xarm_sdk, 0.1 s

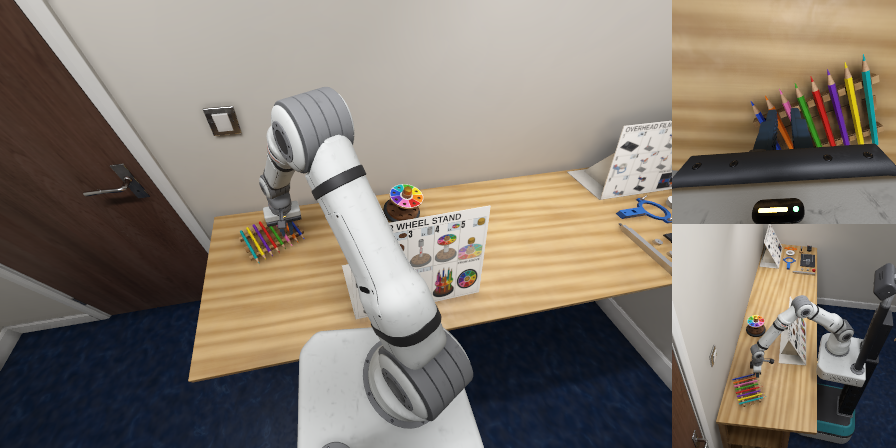R 530 280 86, -1 0 -100, -23 97 0, 16. Base. Camera -1 145 784, 62 -4 -78, -7 -100 0
arm.set_servo_cartesian([530.4, 279.9, 86.3, 179.9, -0.4, -166.9])
arm.set_gripper_position(125)
base.move(0.0, 0.0, 0.0)

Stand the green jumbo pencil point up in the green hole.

arm.set_servo_cartesian([523.0, 301.6, 61.0, 179.9, -0.4, -152.9])
base.move(0.1, 0.0, 0.0)
